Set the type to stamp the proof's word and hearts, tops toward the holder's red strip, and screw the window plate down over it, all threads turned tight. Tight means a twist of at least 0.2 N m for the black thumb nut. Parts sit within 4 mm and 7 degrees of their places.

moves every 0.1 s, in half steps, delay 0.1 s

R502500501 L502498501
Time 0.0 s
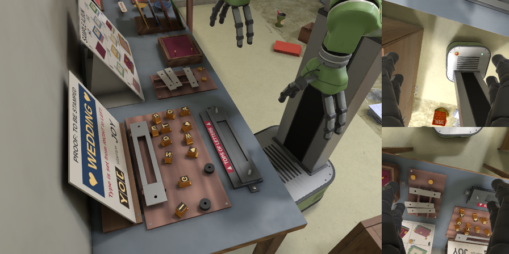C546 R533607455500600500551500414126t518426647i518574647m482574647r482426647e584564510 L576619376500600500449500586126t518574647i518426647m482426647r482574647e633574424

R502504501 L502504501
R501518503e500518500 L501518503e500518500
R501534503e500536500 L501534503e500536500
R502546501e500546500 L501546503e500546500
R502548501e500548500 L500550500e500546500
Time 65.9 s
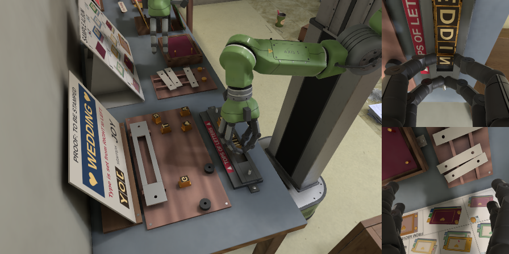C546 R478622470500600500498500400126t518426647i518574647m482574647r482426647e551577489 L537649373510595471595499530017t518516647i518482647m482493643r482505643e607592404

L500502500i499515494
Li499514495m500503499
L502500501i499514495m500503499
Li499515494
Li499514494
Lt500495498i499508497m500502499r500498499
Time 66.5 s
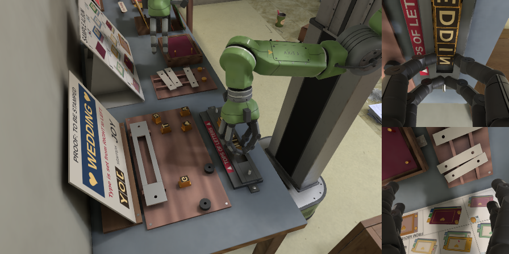C546 R478622470500600500498500400126t518426647i518574647m482574647r482426647e551577489 L537650373510595471595499530018t518516647i518482647m482492643r482505643e607592404

Lt500499500i500501500m500501500r500499500
L502500501t500501500i500499500m500499500r500501500
Lt500501500i500499500m500498500r500502500
Lt500502500i500498500m500497500r500503500
Lt500503500i500498500m500497500r500503500
L502494501t500507500i500493500m500490502r500512502
L502480501t500505500i500495500m500489502r500513503
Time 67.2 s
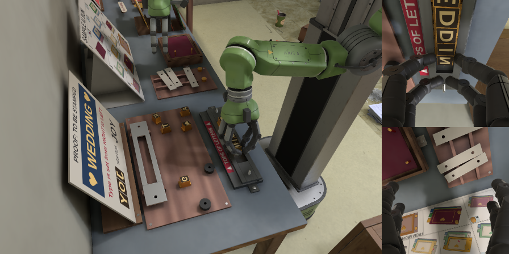C546 R478622470500600500498500400126t518426647i518574647m482574647r482426647e551577489 L537650373510595471595499530025t518520647i518479647m482489644r482509643e607592404

L498470499i500498500m500490502r500512503
L490468492498500499500m500494501
L475470481496498499500m500496501r500504501
L456480468494498498500
L439488456492500499500
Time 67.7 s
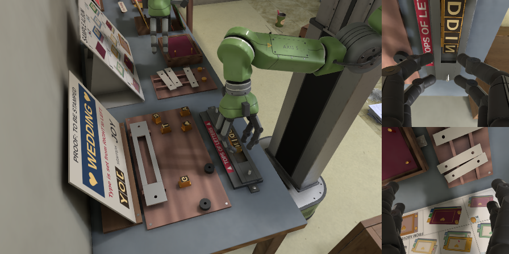C546 R479622470500600500498500400126t518426647i518574647m482574647r482426647e551577489 L533643370510595470595499530032t518524647i518476647m482477646r482523647e600589402

L428494446490500499500
L423498442490498499500
L421502441490498499500
L424504444490500499500
L432506451490500499500
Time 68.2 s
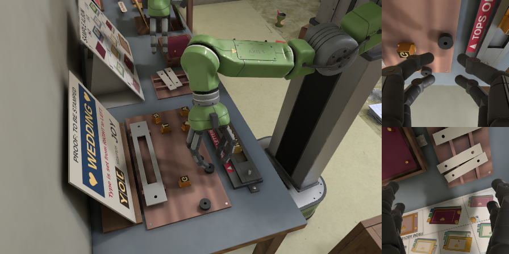C546 R478622470500600500498500400126t518426647i518574647m482574647r482426647e551577489 L513642355514591462595499532032t518524647i518476647m482476647r482523647e577586396

L446508460491500501500
L465506473493500502500
L484504486
L495502496
hold
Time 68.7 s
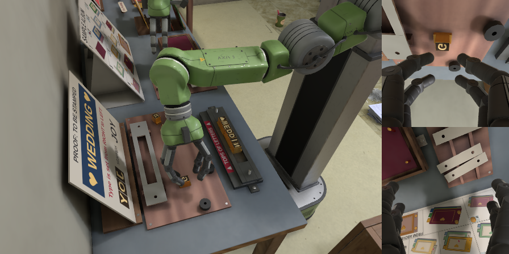C546 R478622470500600500498500400126t518426647i518574647m482574647r482426647e551577489 L502644346515589457595500532032t518524647i518476647m482476647r482523647e568584393

hold
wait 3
L502500501
hold
hold
L501514498500502500500
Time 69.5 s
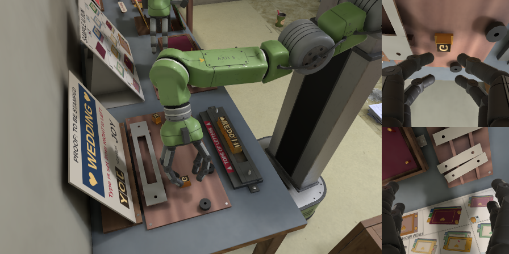C546 R478622470500600500498500400126t518426647i518574647m482574647r482426647e551577489 L502644347514589457595500532032t518524647i518476647m482476647r482523647e568584393

L499530496
L499534497
L500528500
L500514500
L502502501
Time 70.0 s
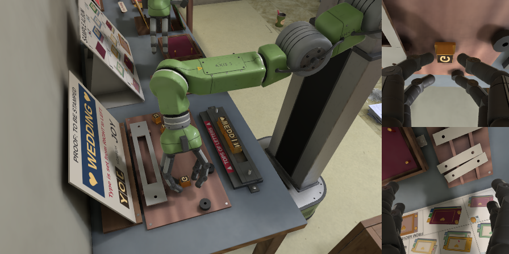C546 R478622470500600500498500400126t518426647i518574647m482574647r482426647e551577489 L501651346514589457595500531032t518524647i518476647m482476647r482523647e567585393

hold
hold
hold
hold
Lt500494500i500506500m500505500r500495500
hold
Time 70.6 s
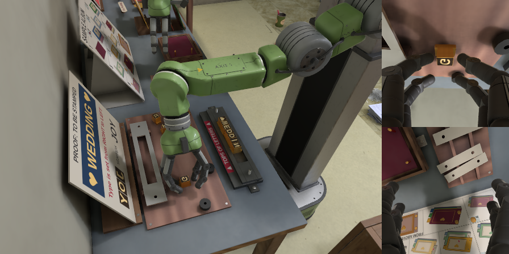C546 R478622470500600500498500400126t518426647i518574647m482574647r482426647e551577489 L501651346514589457595500531032t518524647i518476647m482476647r482523647e567585393

Lt500493500i500506500m500505500r500494500
Lt500495500i500506500m500505500r500494500
Lt500498499i500502499m500505500
Lt500487494i500519492m500517493r500483493
Lt500476488i500534482m500530484r500470483
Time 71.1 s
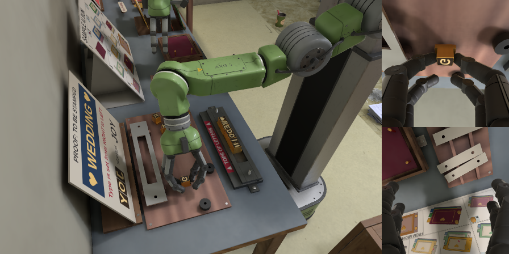C546 R478622470500600500498500400126t518426647i518574647m482574647r482426647e551577489 L501651346514589457595500531020t518517647i518482647m482485646r482515647e567585393

Lt500475488i500535481m500527484r500472483
Lt500477489i500533483m500518490r500481489
Lt500479490i500530485m500516492r500484491
L502490501t500480492i500528487m500514494r500486493
L502480501t500481492i500527488m500513494r500487494
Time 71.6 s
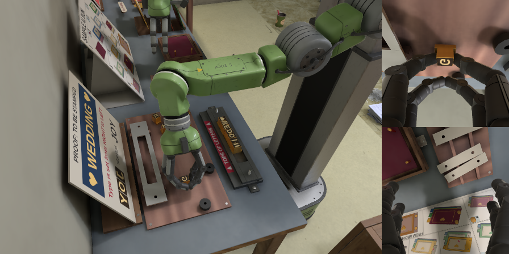C546 R478622470500600500498500400126t518426647i518574647m482574647r482426647e551577489 L501651346514589457595500531016t518515646i518483646m482494642r482505642e567585393

L502470501t500482492i500526488m500512494r500488494
L502460501t500484493i500523490m500509495r500490495
L504456501503506499500t500487494i500520492m500506497r500493497
L508462503506514494500t500488495i500518493m500504498r500495498
L511476504512528489500t500489496i500517494m500503499r500496499
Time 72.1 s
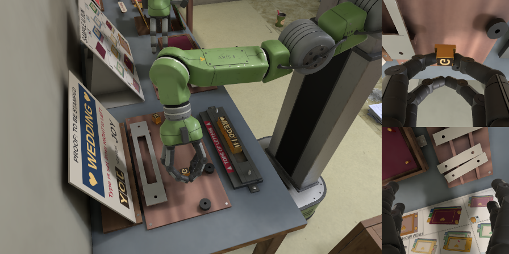C546 R478622470500600500498500400126t518426647i518574647m482574647r482426647e551577489 L502642346513590458596499528017t518515647i518483647m482494642r482506643e568583393

L516492508520546484500
L521500513528564480500
L528502518532580479500t500490496i500515494m500502499r500497498
L529502520534588482500i500514495m500501499r500499499
L530502523532590486500t500491497i500513496m500500501r500500499
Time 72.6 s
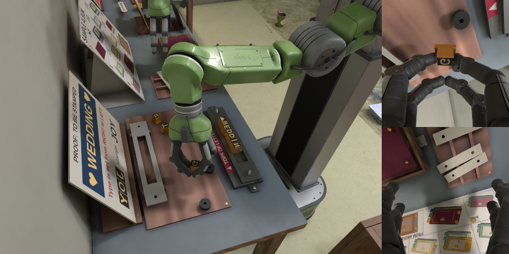C546 R478622470501600500498500400126t518426647i518574647m482574647r482426647e551577489 L507641351507597476591483462017t518516647i518483647m482493643r482506643e575585392

L531502527531590489500m500501500
L532504530532592494500t500490496i500515494m500502499r500498499
L534502531530594500500i500514495
L536500531528594505500t500491497m500501500r500499500
L538498532527592509500i500513495
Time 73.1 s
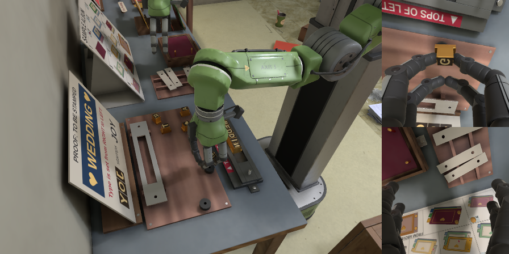C546 R478622470501600500498500400126t518426647i518574647m482574647r482426647e551577489 L515642360499600501528501404018t518516647i518482647m482493643r482507643e585588392

L542496533523592512500
L544496532522594516500
L547496531522592522500t500492497i500511496m500499500r500501500
L548496531521590526500t500493497
L551498530519590532500i500510497m500498500r500502501
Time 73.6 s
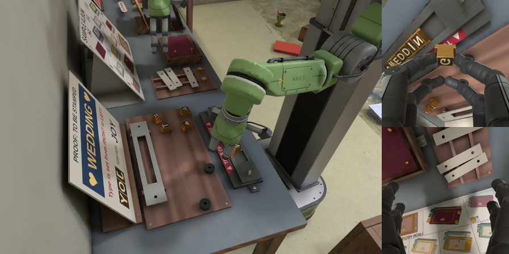C546 R478622470500600500498500400126t518426647i518574647m482574647r482426647e551577489 L527641369492597525444516419018t518516647i518483647m482492644r482507643e596591395

L549500525518584534500
L545502522514574532500t500490496i500513495m500502499r500498499
L537502517510556527500t500488495i500517493m500506497r500494497
L524502510506538519500i500519493m500507497r500493497
L513502505505520510500t500487495i500519492m500506497r500494497
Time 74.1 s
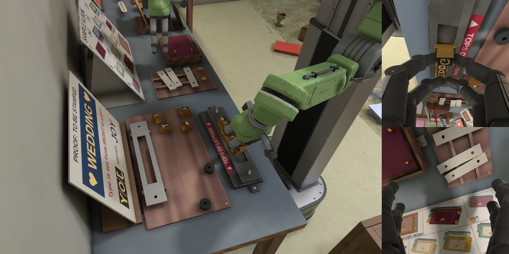C546 R478622470500600500498500400126t518426647i518574647m482574647r482426647e551577489 L537641375487590542405501467017t518516647i518483647m482493643r482506642e604594398

L506502502503508503500i500520492m500506498r500494498
L502500501500502500500i500519492
hold
hold
L499512504498500499500t500489496i500516494m500503499r500497499
L494526504r500498499
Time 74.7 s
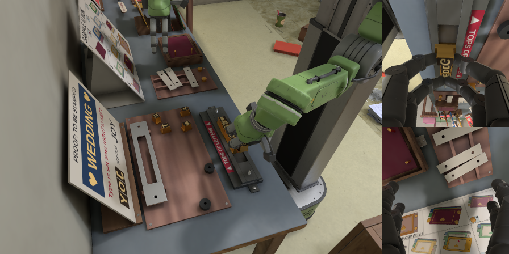C546 R478622470500600500498500400126t518426647i518574647m482574647r482426647e551577489 L537642375487589543404500471017t518516647i518483647m482493643r482506643e604594398

L494526504498500499500t500490496i500515494m500502499
L496518505i500514495m500501499r500499499
L499512504
L501510503
L503506503t500489496i500516494m500503499r500497499
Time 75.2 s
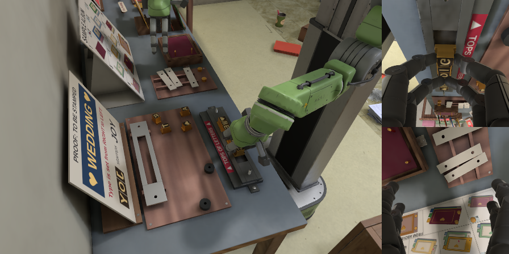C546 R478622469500600500498500400126t518426647i518574647m482574647r482426647e551577489 L536648376488590543404501471017t518516647i518483647m482493643r482506643e603597398

L505504504t500489496i500518493m500505498r500495498
L504504501t500488495i500519492m500506497r500494497
L500504500r500495498
Li500517493m500505498
hold
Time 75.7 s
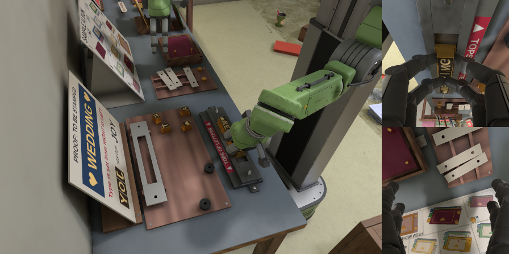C546 R478622469500600500498500400126t518426647i518574647m482574647r482426647e551577489 L536650376488590543404500471017t518516647i518483647m482493643r482506643e604597398

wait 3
L501496503
hold
Lt500489496m500504499r500496499
hold
Li500516494
Lt500492497i500512496m500503499r500498499
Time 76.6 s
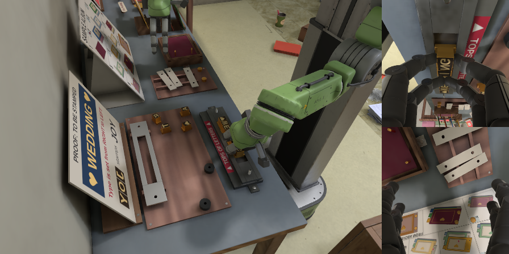C546 R478622469500600500498500400126t518426647i518574647m482574647r482426647e551577489 L536649376487590542404500471018t519516647i518483647m482493643r482506643e604597398

L502500501t500497499i500504499m500501499r500499499
Lt500501500i500499500m500499500r500501500
L501500503t500501500i500499500r500501500
Lt500502500i500498500m500498500r500502500
Lt500502500i500498500m500497500r500503500
L502498501t500505500i500495500m500492501r500508501
L502486501t500506499i500495499m500488502r500513502
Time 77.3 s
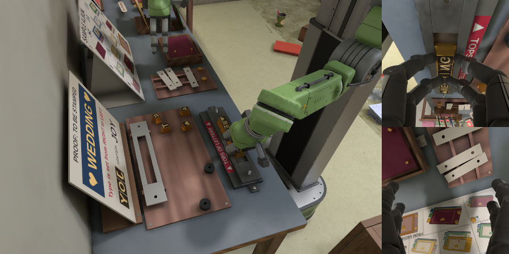C546 R478622470500600500498500400126t518426647i518574647m482574647r482426647e551577489 L536649376487590542404500471024t519519647i518480647m482490644r482509643e604597398

L502474501i500497499m500489502r500512502
L494466506500498500500t500502500m500492502r500509502
L482466515500496500500
L462476529500492500500m500497501r500503501
L446486541500488500500
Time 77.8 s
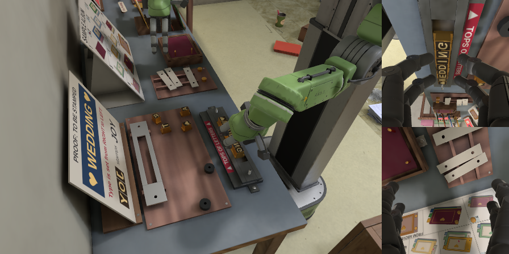C546 R478622470500600500498500400126t518426647i518574647m482574647r482426647e551577489 L533642378486590542405500469033t519525647i518476646m482477646r482523646e602595398

L432492551502484501500
L424496556501482503500
L421502560499482502500
L421504560501482503500
L429508554501484503500
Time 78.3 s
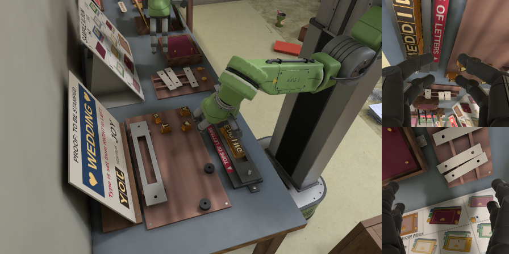C546 R478622470500600500498500400126t518426647i518574647m482574647r482426647e551577489 L513642393481590540411500455033t519524647i518476646m482476647r482524646e594595398

L440510547501486503500
L457508532501488503500
L475504519501492503500
L490502509
hold
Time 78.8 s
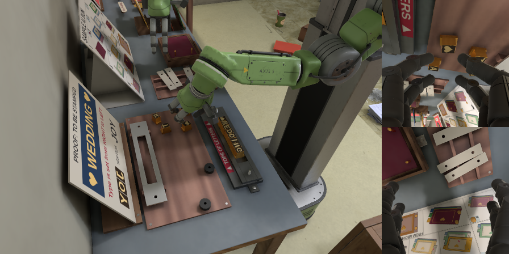C546 R478622470500600500498500400126t518426647i518574647m482574647r482426647e551577489 L500644402476589538416500446033t519524647i518476646m482476647r482524646e589595398

L503500499
hold
hold
hold
L500514500
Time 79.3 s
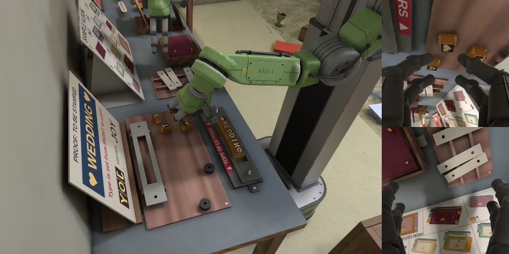C546 R478622470500600500498500400126t518426647i518574647m482574647r482426647e551577489 L499644402475589538416500446033t519524647i518476646m482476647r482524646e589595398

L498530499
L498534499500502500500
L501528498
L503516499
hold
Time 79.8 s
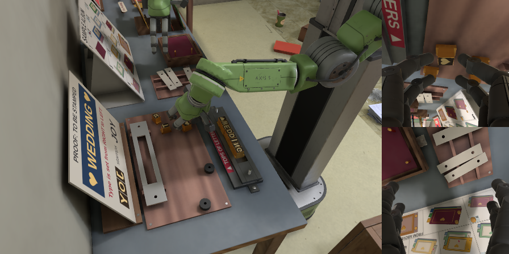C546 R478622470500600500498500400126t518426647i518574647m482574647r482426647e551577489 L499651402476589539415500447033t519524647i518476646m482476647r482524646e588597398

hold
Lt500496500i500502500m500503500r500498500
Lt500494500i500508500m500505500r500495500
Lt500494500i500510500m500505500
Lt500494500i500505500m500505500r500495500
Lt500495500i500501500m500505500r500495500
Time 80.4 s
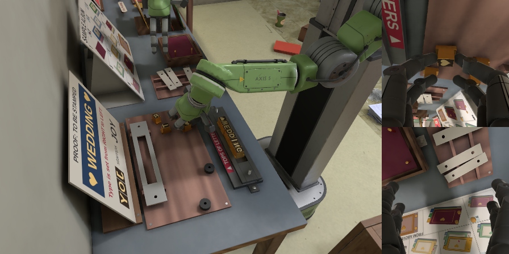C546 R478622470500600500498500400126t518426647i518574647m482574647r482426647e551577489 L499651402476589539415500447020t519518647i518483647m482481647r482519646e589597398

Lt500499499i500499500m500505500r500495500
Lt500487494i500520492m500517493r500483493
Lt500476488i500536481m500530483r500470483
Lt500473486i500540476m500532480r500469480
Lt500475487i500536479m500522487r500479487
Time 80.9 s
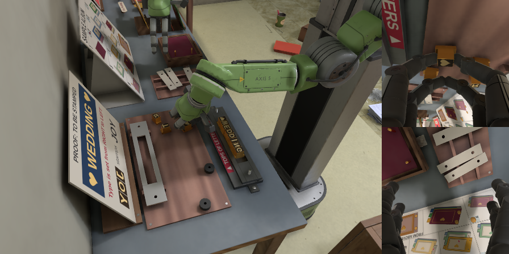C546 R478622470500600500498500400126t518426647i518574647m482574647r482426647e551577489 L499651402476589539415500447016t519516646i518484646m482495642r482505641e589597398

L502494501t500475488i500535481m500520488r500480489
L502486501t500477489i500533483m500519490r500481490
L502476501m500518490r500482490
L502462501t500478490i500532484m500517491r500483491
L503454499500498500500t500479491i500531485r500484492
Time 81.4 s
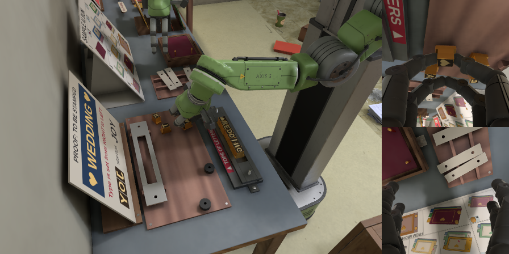C546 R478622470500600500498500400126t518426647i518574647m482574647r482426647e551577489 L499647402476589539415500447016t519516646i518484646m482495642r482505642e589596398

L504458495499490496500t500480491i500530485m500515492r500485492
L507470492498480489500
L516484484497460478500t500481492i500528487m500513493r500487493
L524496474495442471500t500482492i500527487m500512494r500488494
L529502464492424468500i500526488
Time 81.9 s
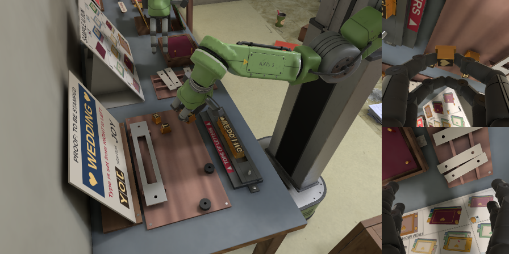C546 R478622470500600500498500400126t518426647i518574647m482574647r482426647e551577489 L502640398479593530435509425016t519516646i518484646m482495642r482506642e589593399

L535502459490412467500t500483493i500525489m500511495r500489495
L540502457488408468500
L541502455486406472500m500510495r500490495
L543502453484404480500t500484493i500524489
L547500455480404485500t500484494i500523490m500509496r500491496
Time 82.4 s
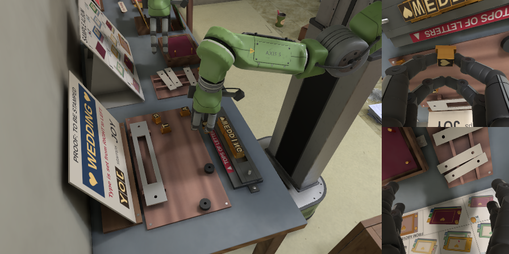C546 R478622470500600500498500400126t518426647i518574647m482574647r482426647e551577489 L513641385490599505518506402017t519516647i518484646m482494642r482506642e593589400

L551500456479404488500t500485494r500492496
L551498456477404492500i500522490m500508496e521498507
L554496459473404499500i500521491r500493497
L556496460471404505500t500486495m500507497
L557498462470406509500i500520492r500494497
